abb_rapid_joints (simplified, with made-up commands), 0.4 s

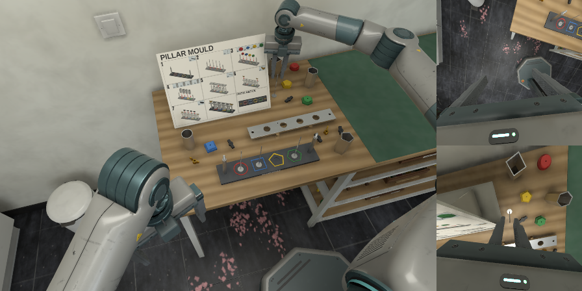R joints 87 35 -81 64 -96 95 -106, 753 -327 125, 0 0 -100, -71 -71 0, 25. L joints 112 68 -76 127 -61 111 -115, 402 359 330, 0 0 -100, 0 -100 0, 128. Torso joints 710. Base. Camera 206 358 897, 46 -31 -83, -61 -79 -5
T_ROB_R: MoveAbsJ [86.6,35.1,-80.8,64.3,-95.9,95.3,-106.2], v10, fine, tool0;
T_ROB_R: g_MoveTo 24.5;
T_ROB_L: MoveAbsJ [112.0,68.2,-76.1,126.9,-61.4,111.4,-114.7], v10, fine, tool0;
T_ROB_L: g_MoveTo 128.0;
Set_torso [709.9];
Set_base [0.0,0.0,0.0];

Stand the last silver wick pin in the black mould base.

T_ROB_R: MoveAbsJ [86.4,35.1,-80.8,64.2,-96.0,95.1,-106.7], v10, fine, tool0;
T_ROB_R: g_MoveTo 0.0;
Set_base [0.0,0.1,0.0];
